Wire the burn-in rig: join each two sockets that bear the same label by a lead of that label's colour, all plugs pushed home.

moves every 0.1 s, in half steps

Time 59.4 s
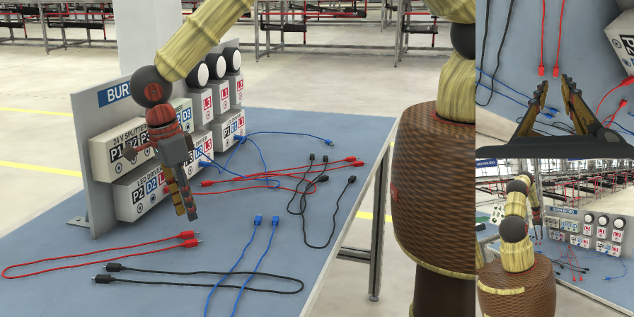C520 R472619507518598510457499590030e541486521

hold
R502498502
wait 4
R503496505
hold
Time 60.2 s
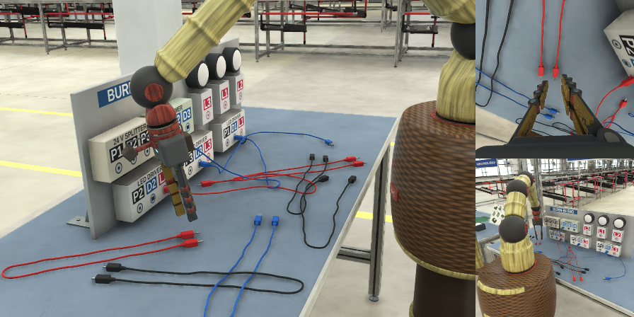C520 R471619507518598510457499590030e541487521

hold
R502496502
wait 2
R496504501
R486516497
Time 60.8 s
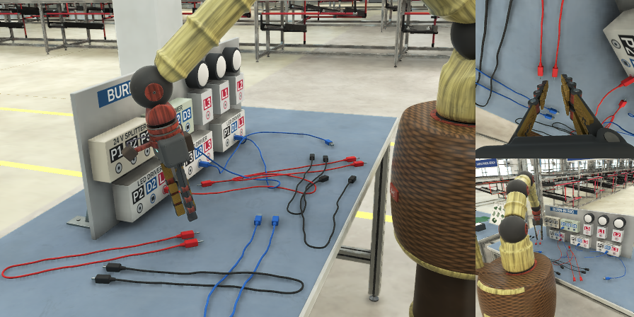C520 R471619507518598510457499590030e541487522

R480532496498502500500
R479540495
R486538499
R496530499
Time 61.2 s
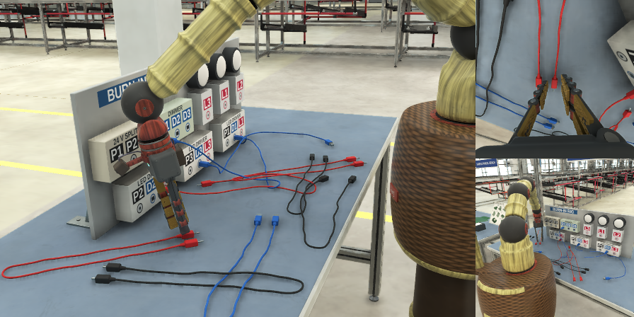C520 R467627506519598509458500591030e536496521

R502520500
R504514501
R502506502
hold
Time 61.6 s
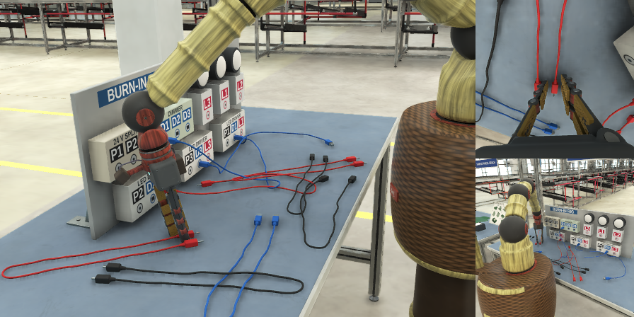C520 R467631506518598509458500591030e536498521

hold
R502500502500500500470
hold
hold
